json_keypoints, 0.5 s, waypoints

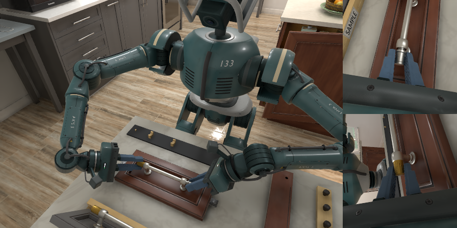R 452 -94 48, -62 69 -37, 52 1 -85, 17. L 445 90 49, 26 -70 -67, -94 -3 -33, 18. Base. Camera 785 215 627, -67 -37 -65, -47 88 -2
{"right": {"points": [526.3, -176.6, 92.7, 442.4, -93.8, 63.8, 461.6, -93.4, 32.5]}, "left": {"points": [413.5, 173.4, 129.1, 426.9, 89.4, 42.4, 462.5, 90.6, 55.0]}, "base": [0.0, 0.0, 0.000]}

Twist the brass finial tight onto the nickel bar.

{"right": {"points": [452.3, -177.3, 132.8, 424.1, -93.6, 47.5, 475.8, -92.7, 46.9]}, "left": {"points": [498.2, 176.1, 114.2, 429.0, 89.8, 62.3, 464.5, 90.8, 33.5]}, "base": [0.2, 0.2, 0.000]}
